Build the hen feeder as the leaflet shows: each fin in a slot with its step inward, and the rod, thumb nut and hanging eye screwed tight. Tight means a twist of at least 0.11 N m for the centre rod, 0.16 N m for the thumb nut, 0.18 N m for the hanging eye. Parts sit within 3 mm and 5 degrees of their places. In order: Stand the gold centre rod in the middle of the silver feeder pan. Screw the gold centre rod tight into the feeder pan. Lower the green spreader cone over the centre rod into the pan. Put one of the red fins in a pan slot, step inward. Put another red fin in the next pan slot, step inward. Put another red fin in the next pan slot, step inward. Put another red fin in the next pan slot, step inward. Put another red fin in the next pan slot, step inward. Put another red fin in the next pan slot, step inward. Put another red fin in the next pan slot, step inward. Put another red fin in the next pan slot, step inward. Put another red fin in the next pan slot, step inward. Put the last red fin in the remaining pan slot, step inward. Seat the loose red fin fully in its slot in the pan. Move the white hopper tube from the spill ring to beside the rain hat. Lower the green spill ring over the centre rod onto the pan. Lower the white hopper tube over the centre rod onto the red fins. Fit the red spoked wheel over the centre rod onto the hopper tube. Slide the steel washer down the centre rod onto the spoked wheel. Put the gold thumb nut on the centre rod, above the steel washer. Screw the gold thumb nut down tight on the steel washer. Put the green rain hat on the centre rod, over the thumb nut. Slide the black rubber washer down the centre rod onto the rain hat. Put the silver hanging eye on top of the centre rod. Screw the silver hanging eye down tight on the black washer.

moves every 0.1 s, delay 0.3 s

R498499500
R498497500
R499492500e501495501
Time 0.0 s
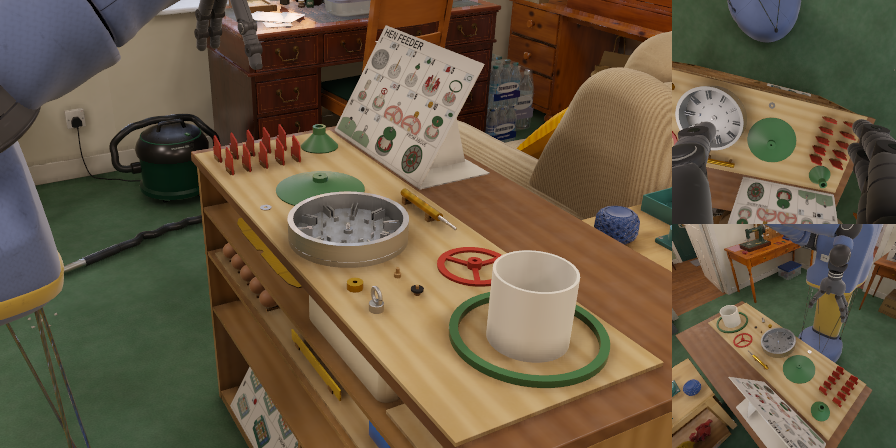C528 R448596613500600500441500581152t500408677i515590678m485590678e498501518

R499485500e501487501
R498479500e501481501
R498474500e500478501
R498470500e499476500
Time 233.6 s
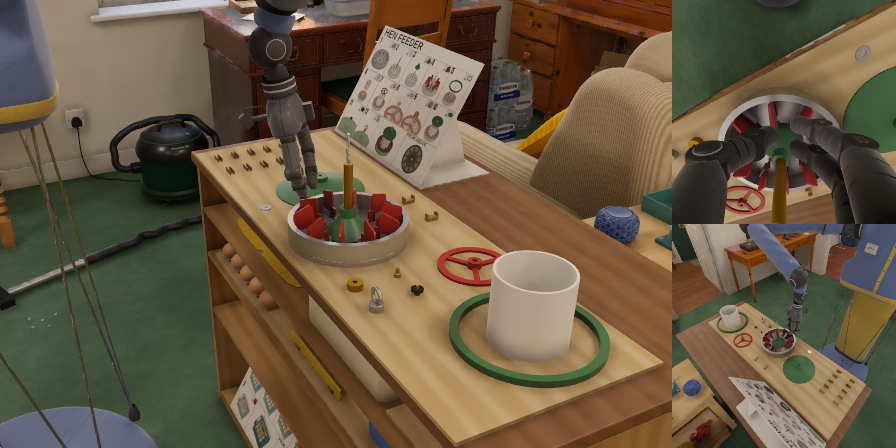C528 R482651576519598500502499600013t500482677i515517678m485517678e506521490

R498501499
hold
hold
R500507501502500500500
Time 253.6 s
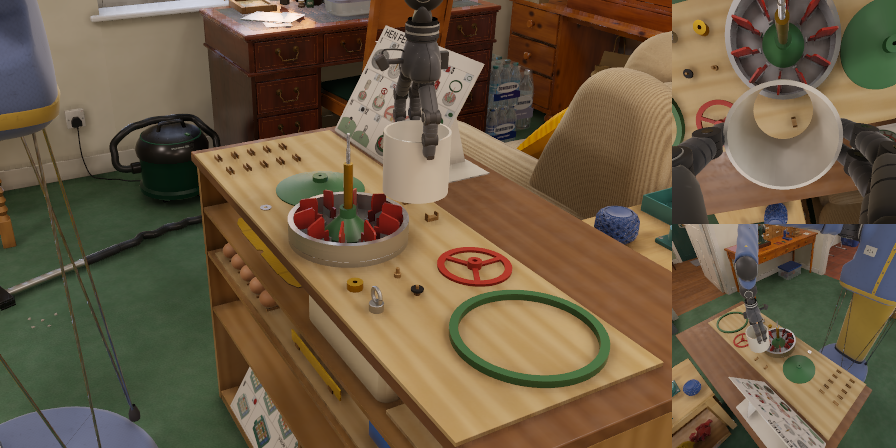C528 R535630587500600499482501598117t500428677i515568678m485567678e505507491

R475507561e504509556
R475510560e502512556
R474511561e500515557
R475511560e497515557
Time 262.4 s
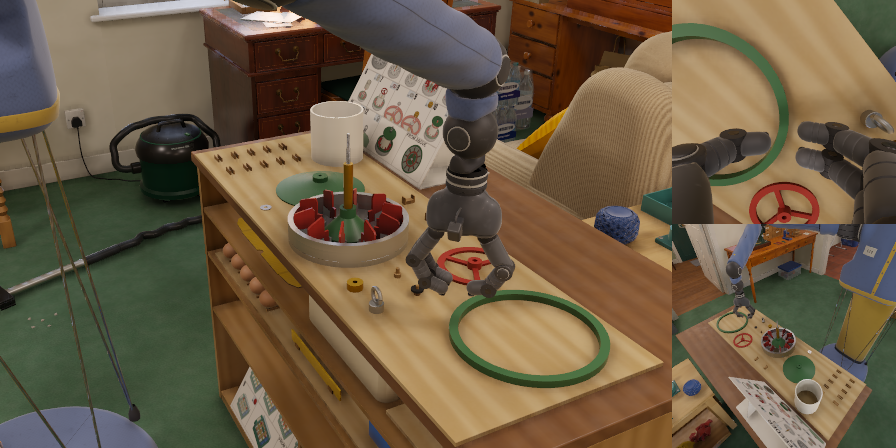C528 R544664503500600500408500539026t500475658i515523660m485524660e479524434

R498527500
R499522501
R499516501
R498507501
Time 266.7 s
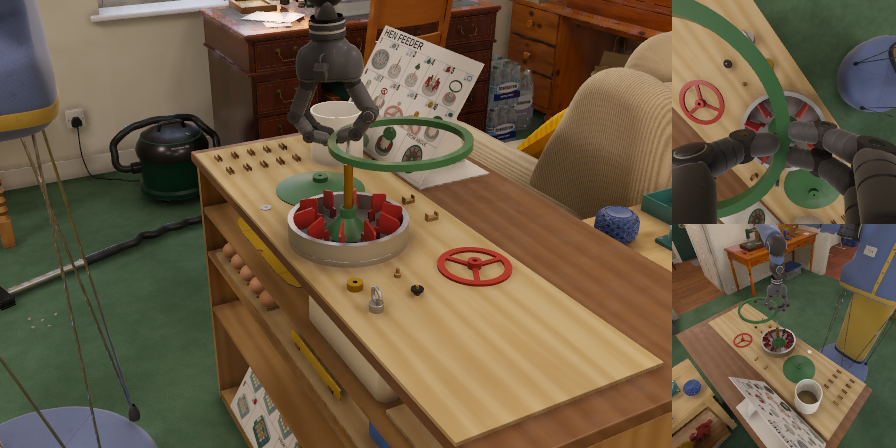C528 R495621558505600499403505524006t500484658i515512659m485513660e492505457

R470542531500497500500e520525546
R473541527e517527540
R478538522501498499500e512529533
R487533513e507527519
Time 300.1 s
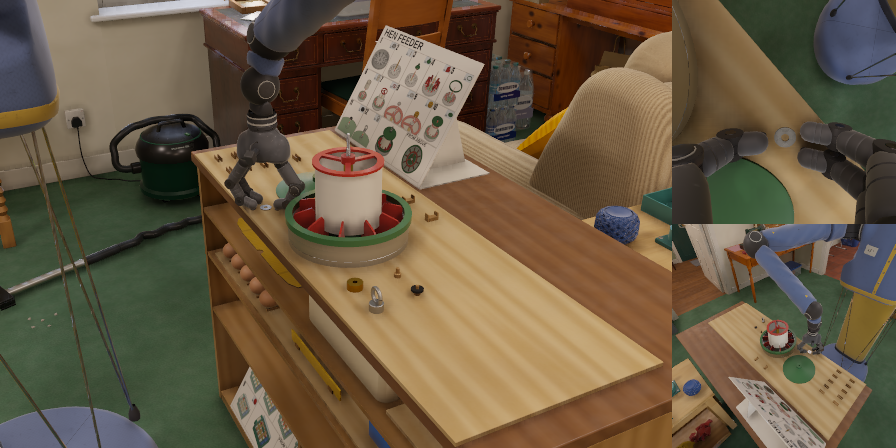C528 R461679609500600500406500533030t500473658i515525660m485525660e510536532

Rt500503500i500496500m500496500
Rt500504500i500496500m500496500
Rt500504500i500496500m500496500
Rt500504500i500496500m500496500
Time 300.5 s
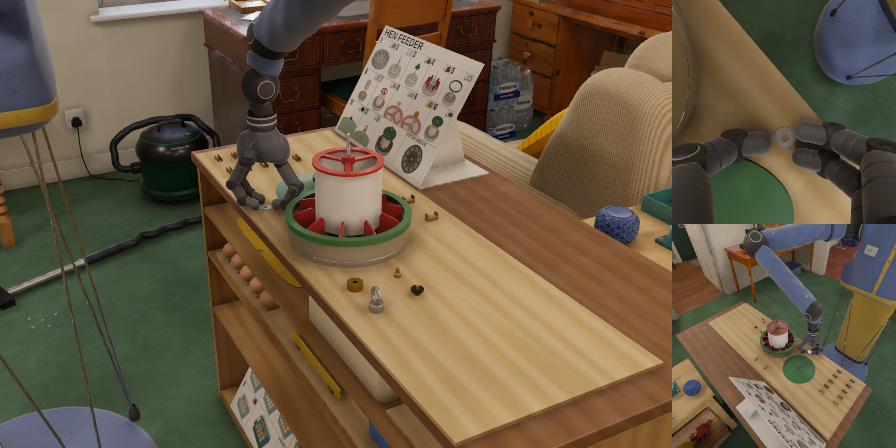C528 R461679609500600500406500533020t500477658i515519659m485519660e510536533

Rt500504500i500496500m500496500
Rt500499500i500501500m500496500
Rt500500499i500500501m500500501
R499500500t500502498i500499499m500499499
Rt500504499i500497499m500499499
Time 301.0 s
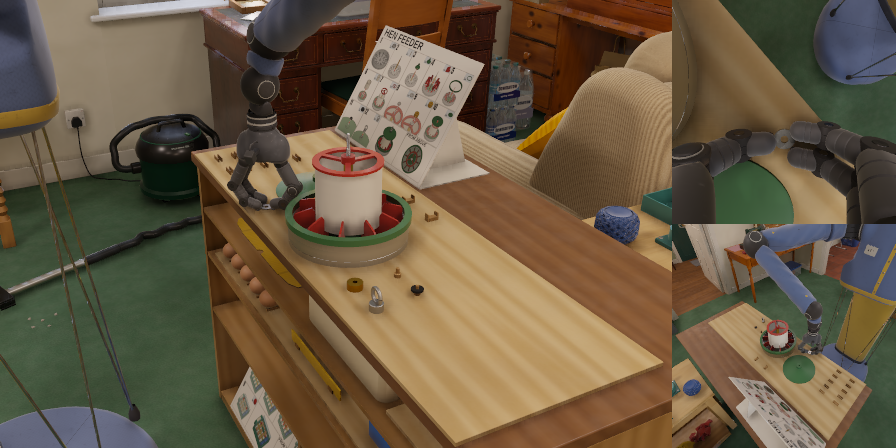C528 R461679609500600500406500533012t500481659i515515660m485514660e510536533

R499500500
hold
Rm500498499
hold
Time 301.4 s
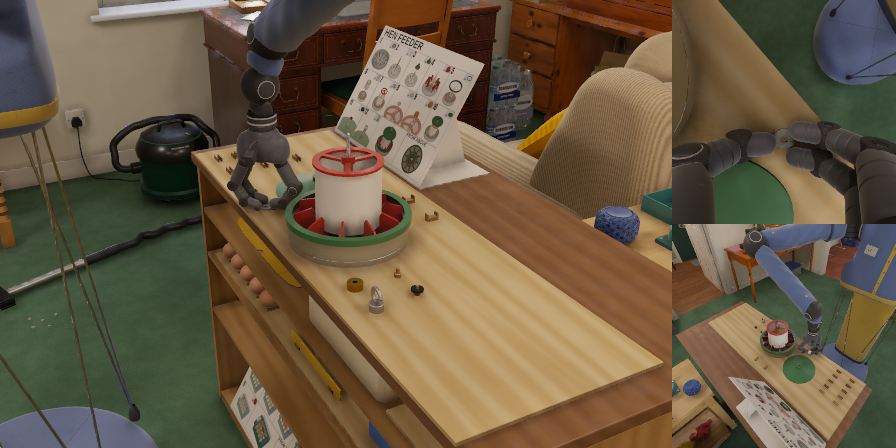C528 R461679609500600500406500533011t500481658i515515660m485513660e510536532

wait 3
R499495500
R499491500
R500485500
R501479498500499500500
R508468494500497500500
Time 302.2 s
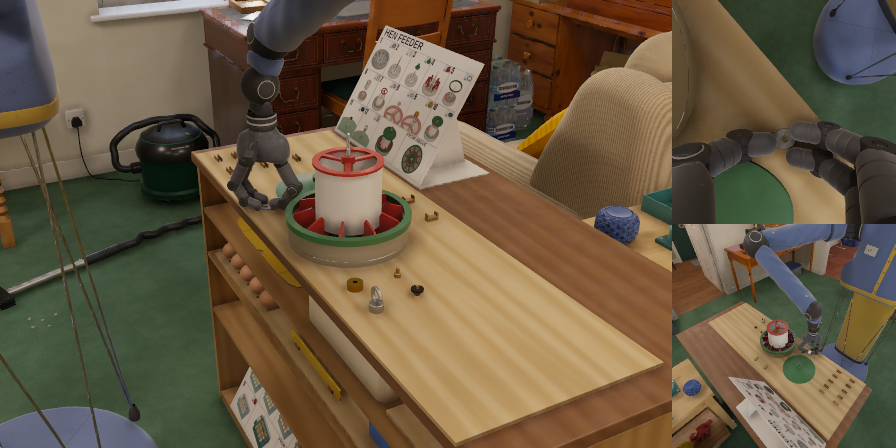C528 R461678609500600500406500533011t500481659i515515660m485513660e510535532

R515458489500495500500e501466474
R522451484500493500500e499458467
R527448481499492500500e497456462
R528450480499492500500e495462457
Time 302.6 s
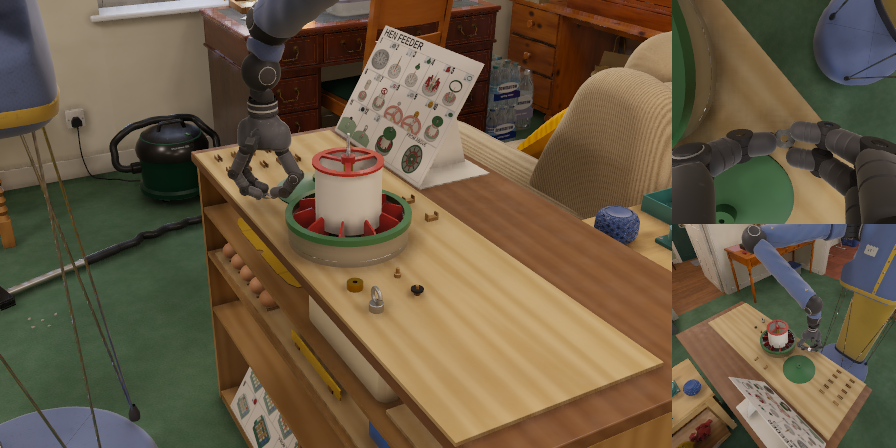C528 R463670608500600500405500531011t500481659i515515660m485513660e510529528

R530452480500491500500e492464458
R531457478499490500500
R533460477499490500500
R536463475499490500500
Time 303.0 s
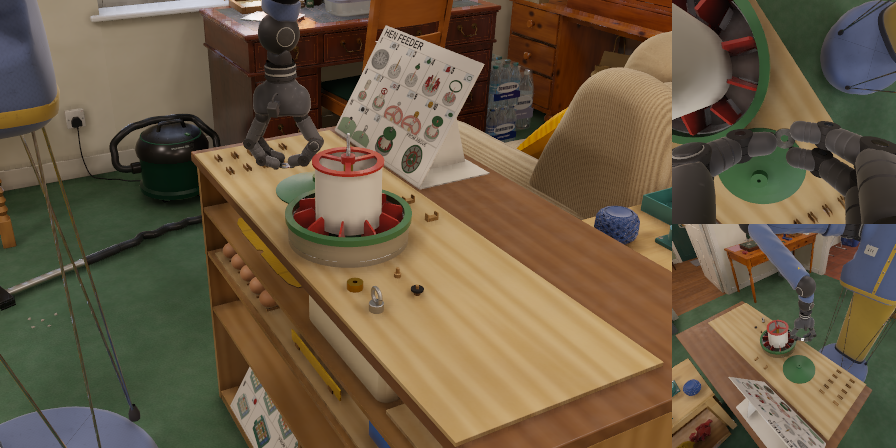C528 R474649600500600501402500521011t500481659i515515660m485513660e509511513

R537467474499489500500
R536471474499489500500e487483463
R533477477500491500500e488487469
R524487484500493499500
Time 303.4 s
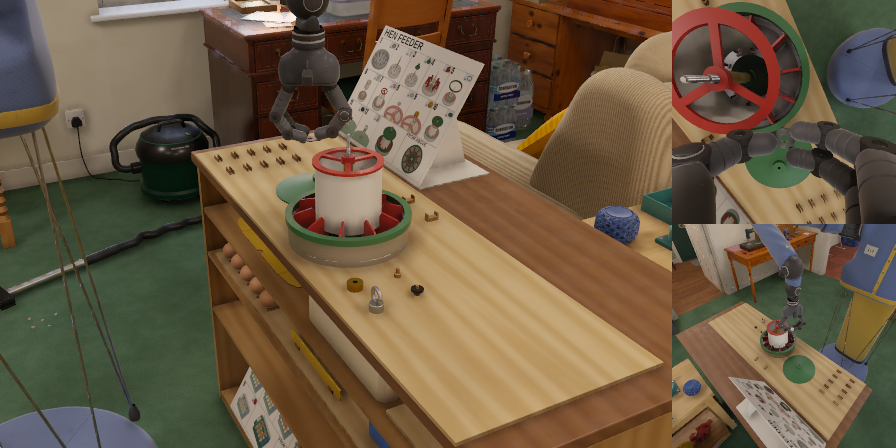C528 R488632590500600501400500506011t500481659i515515660m485513660e505499495

R514496491499495499500
R506500496
hold
hold
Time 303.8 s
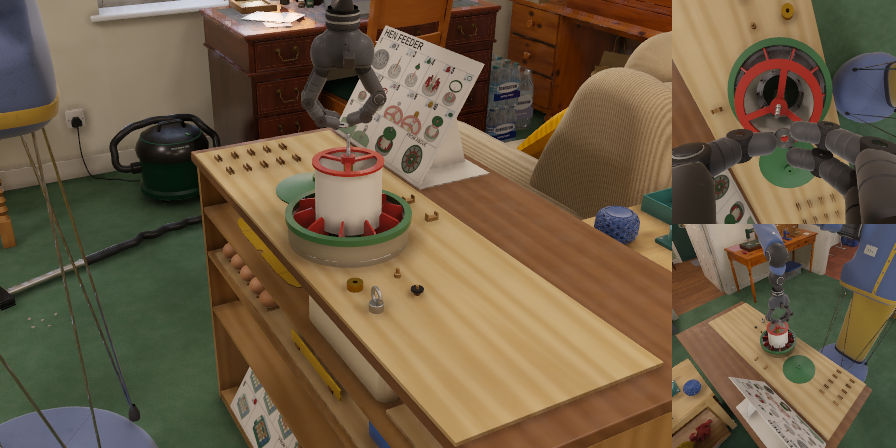C528 R501623581499600502400499492011t500481659i515515660m485513660e500494481

hold
R498500493
R498502488500500499500
R499502490
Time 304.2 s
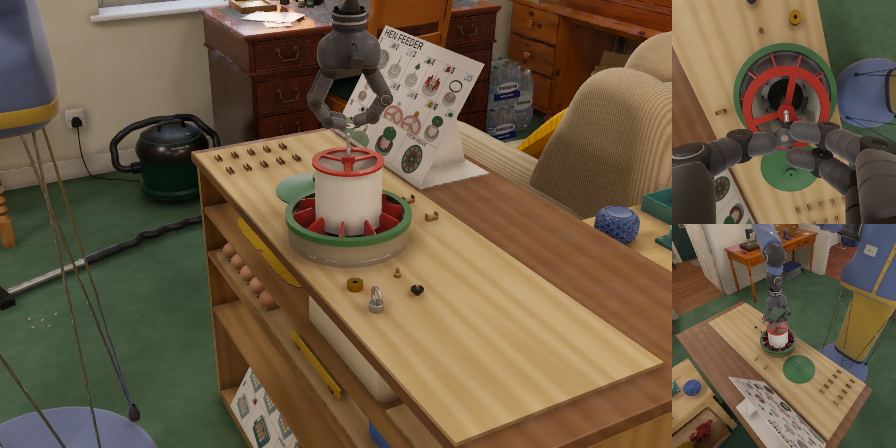C528 R503623579499600500401499490011t500481659i515515660m485513660e500494481

R499503496
R499506501
R498510502
R498512501t500503498m500499500
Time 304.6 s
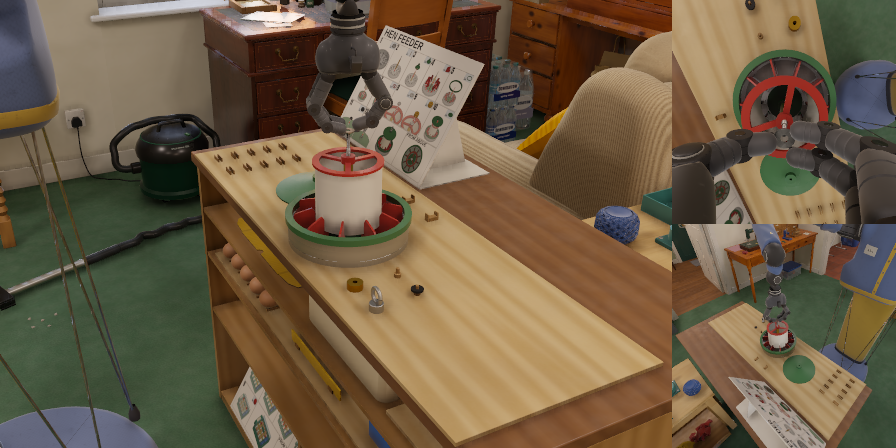C528 R503624576500600501401500490011t500481659i515515660m485513660e499495477

R498512500
R498513500
R498513501e502507501
R499512501
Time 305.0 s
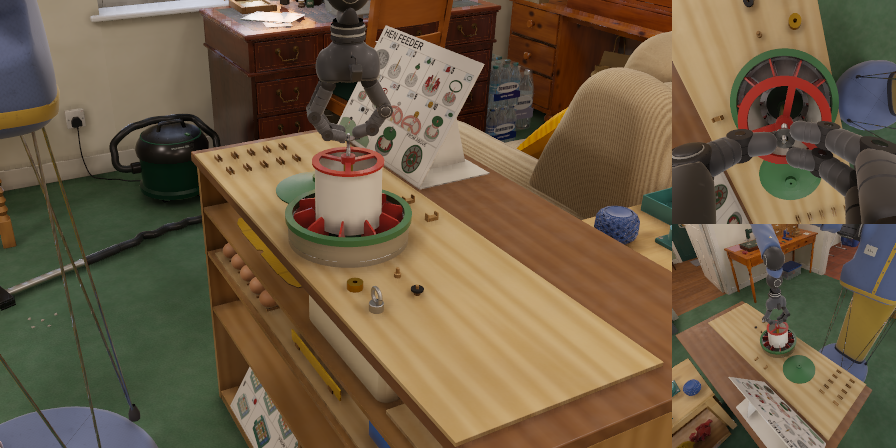C528 R503629576500600500400500490011t500481659i515515660m485513660e500497478

R499510501t500502500i500498500m500498499
R498506500i500498500m500498499
Rt500501501
Rt500502500
